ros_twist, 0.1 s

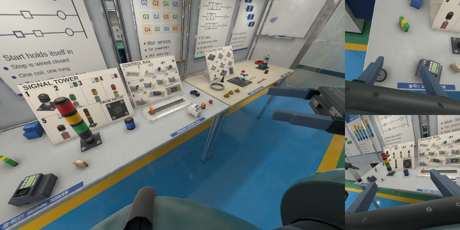R 285 -294 343, 65 74 -15, 75 -66 -4, 110. L 288 555 178, 59 16 -79, 27 -96 1, 76. Base. Camera 113 -17 489, 75 -15 -64, -19 -98 0

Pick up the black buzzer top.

right_twist: {linear: {x: 0.000, y: 0.000, z: 0.000}, angular: {x: 0.00, y: 0.00, z: 0.00}}
right_gripper: {position: 0.110}
left_twist: {linear: {x: -0.106, y: 0.085, z: -0.177}, angular: {x: -0.01, y: -0.06, z: 0.64}}
left_gripper: {position: 0.076}
cmd_vel: {linear: {x: 0.000, y: 0.000}, angular: {z: 0.00}}
